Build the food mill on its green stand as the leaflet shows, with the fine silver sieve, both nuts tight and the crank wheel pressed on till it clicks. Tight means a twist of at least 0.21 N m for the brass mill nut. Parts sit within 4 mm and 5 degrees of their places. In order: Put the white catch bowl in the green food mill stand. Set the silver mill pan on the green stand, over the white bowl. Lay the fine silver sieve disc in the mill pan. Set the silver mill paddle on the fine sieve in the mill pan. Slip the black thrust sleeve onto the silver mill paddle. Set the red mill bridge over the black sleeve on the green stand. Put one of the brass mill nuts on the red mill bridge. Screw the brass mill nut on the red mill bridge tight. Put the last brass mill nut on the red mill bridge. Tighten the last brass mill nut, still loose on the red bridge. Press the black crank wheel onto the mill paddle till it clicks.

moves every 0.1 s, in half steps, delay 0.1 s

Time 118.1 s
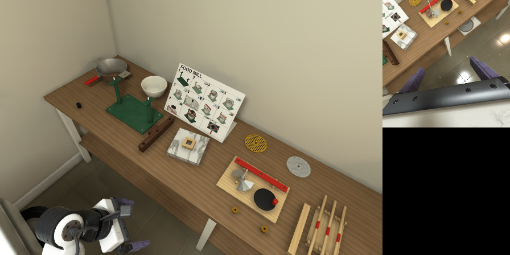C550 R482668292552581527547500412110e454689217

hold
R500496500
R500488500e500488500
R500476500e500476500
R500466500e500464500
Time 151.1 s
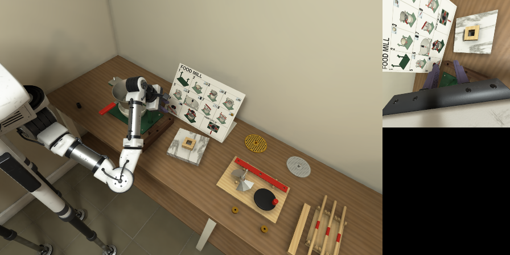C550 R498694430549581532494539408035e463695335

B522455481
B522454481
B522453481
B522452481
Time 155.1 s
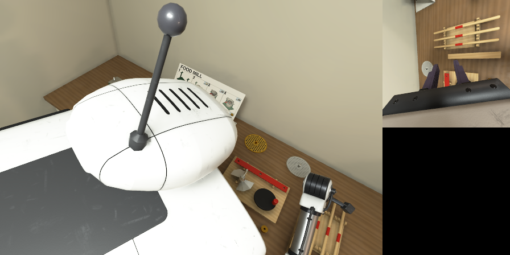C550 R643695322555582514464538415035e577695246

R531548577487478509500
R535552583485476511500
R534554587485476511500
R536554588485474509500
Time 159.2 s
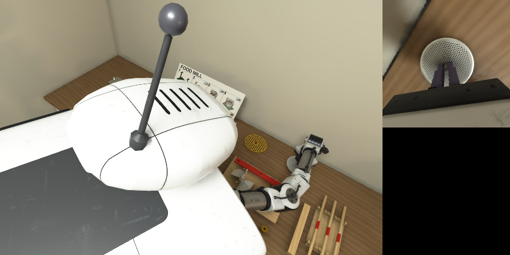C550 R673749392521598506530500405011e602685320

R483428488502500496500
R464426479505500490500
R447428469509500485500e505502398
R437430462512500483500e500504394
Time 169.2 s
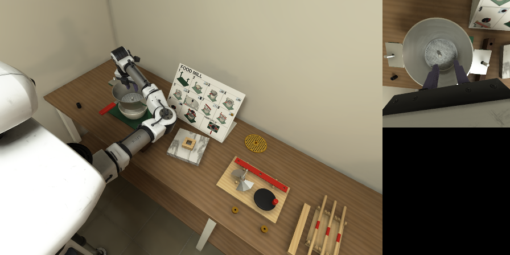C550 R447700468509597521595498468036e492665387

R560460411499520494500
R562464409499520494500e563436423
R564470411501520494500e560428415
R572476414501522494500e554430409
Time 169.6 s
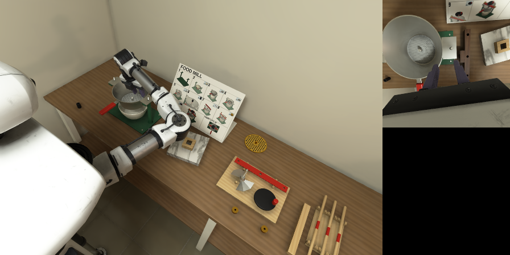C550 R461692448516597520588495453036e509652368

R576484416500522496500e548460408
R583494421501522494500
R587500425503522494500
R591504428505524494500
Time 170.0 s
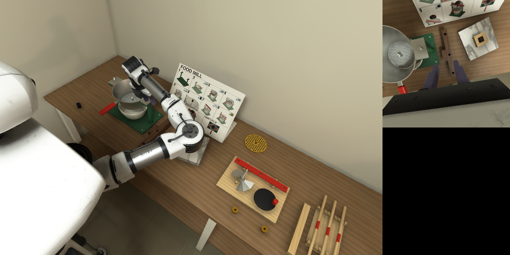C550 R476689433522596518581492442036e516647354

R592508432505524492500e531504402
R594512434503522492500e522502408
R594514438503522492500e518508409
R596518440505522494500e514516407
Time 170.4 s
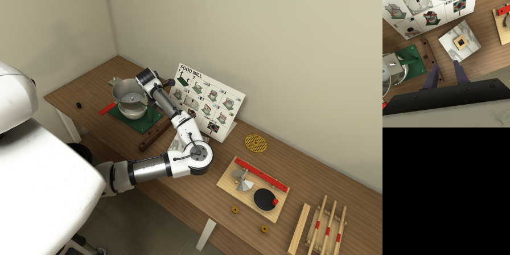C550 R497692418531594517568491428036e523649330

R596520440507520493500e508518408
R596522442505520492500e504516414
R595524444505522492500e499516422
R597526446507522493500e495514425
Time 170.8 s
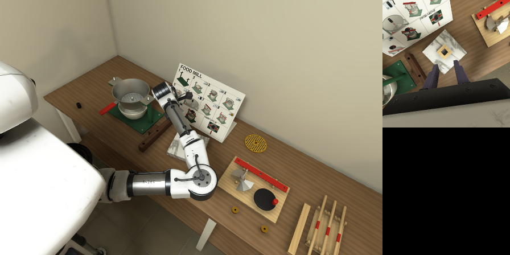C550 R517696406537591516556491418036e525653312

R597526446507520493500
R597526446507520493500
R597528448507520493500
R597528448507522493500
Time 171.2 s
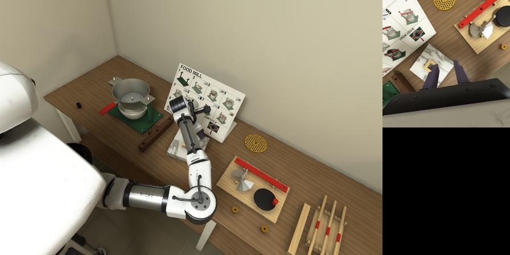C550 R535701397543589515545493411036e523656301

R597528448507522493500
R597528448505520492500e486536455
R597528448505520492500e487534463
R597528448507520493500e487524465
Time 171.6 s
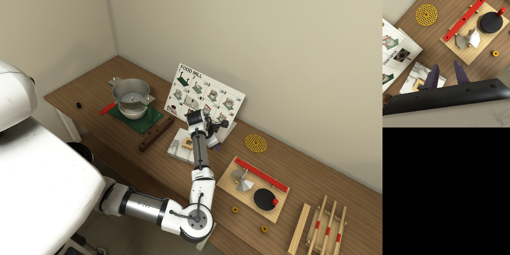C550 R557707385550586511529495405036e520663289

R597530448507520493500
R595524450507520493500
R589526452507520493500
R574522460505516492500
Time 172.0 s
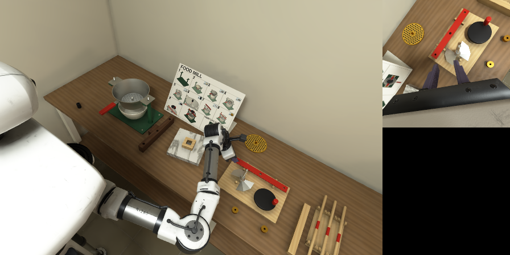C550 R577713374555583507515499401036e518668284

R553516471503512494500
R527508486
R509502495
hold
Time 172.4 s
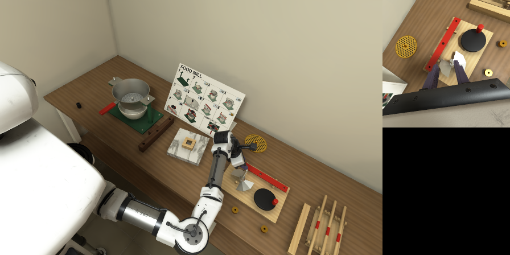C550 R584716370558581505510499400036e518669283

hold
R509512493502500500500
R517526485
R522536484
R521538488500502500500
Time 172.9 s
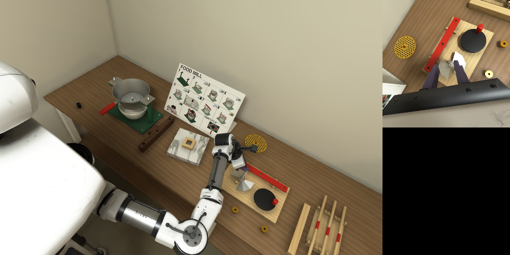C550 R585718369558581506510500400036e517671282

R517536493
R512534497
R508532501
R506528501
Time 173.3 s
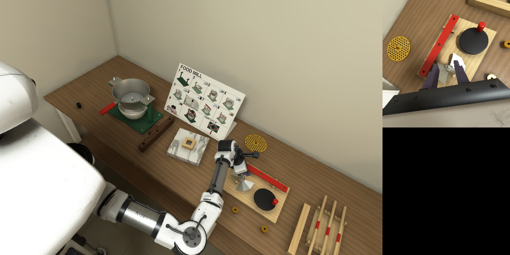C550 R589725368558582505509500400036e517675283

R504518500
hold
hold
R500498502500500500464
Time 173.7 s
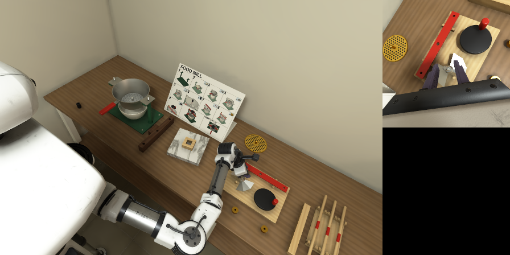C550 R590729368558582505509500400036e517677283

hold
R500500500
hold
hold
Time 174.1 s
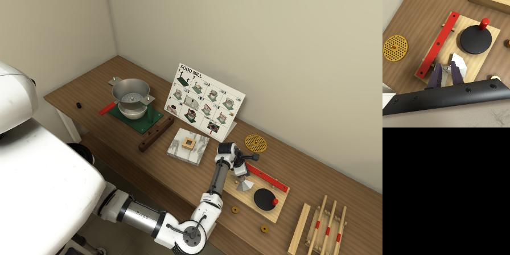C550 R590729368558582505509500400015e517677284

hold
hold
hold
R500476500
R498452502500498500500
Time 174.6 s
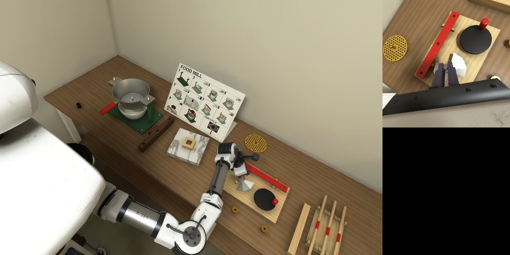C550 R590729368558582505509500400009e517677284

R483434511500494500500e503464492
R462434523500490500500e503462492
R436442538500482500500e501470492
R417454551500476500500e501476494
